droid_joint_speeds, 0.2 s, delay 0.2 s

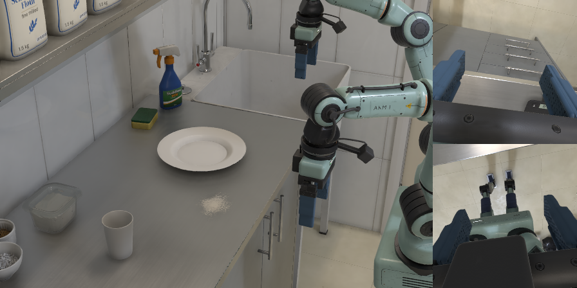R joints -30 15 3 63 -22 107 27, 346 -105 320, 0 0 -100, 0 -100 0, 94. L joints 24 -16 -11 84 -16 94 -39, 163 462 275, 0 0 -100, 0 100 0, 94. Torso joints 321. Camera -82 1542 1037, 34 -80 -49, -92 -39 0

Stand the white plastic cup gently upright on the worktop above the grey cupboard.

[0.01, 0.04, -0.01, -0.05, 0.00, 0.01, -0.02, 0.00, -0.09, 0.11, 0.23, 0.03, -0.29, -0.10, 0.00, 0.00, 0.000]
